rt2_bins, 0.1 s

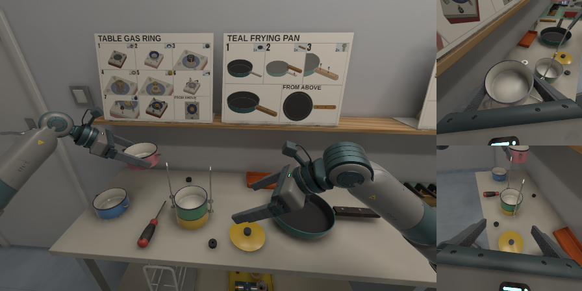R 530 -40 183, 29 65 -70, 91 -40 0, 128. L 694 337 209, 46 -61 -64, -80 -60 -1, 115. Base. Head 5 28. Camera 146 9 562, 88 8 -47, 9 -100 0

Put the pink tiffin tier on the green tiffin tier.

0 128 128 128 128 128 128 0 122 117 142 128 127 126 45 128 128 128 128 128
